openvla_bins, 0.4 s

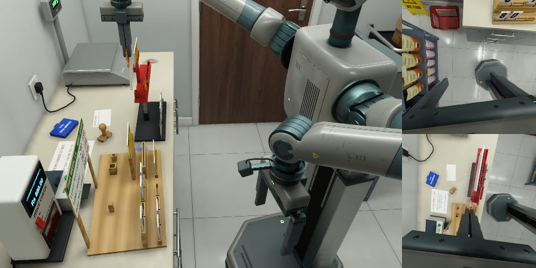R -253 -280 1151, -3 75 66, 100 -2 7, 3. L 165 207 771, -1 76 65, -27 -62 73, 128. Base. Camera 937, 1 -77 -64

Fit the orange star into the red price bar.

130 132 138 128 129 128 0 128 128 128 128 128 128 255 128 128 128
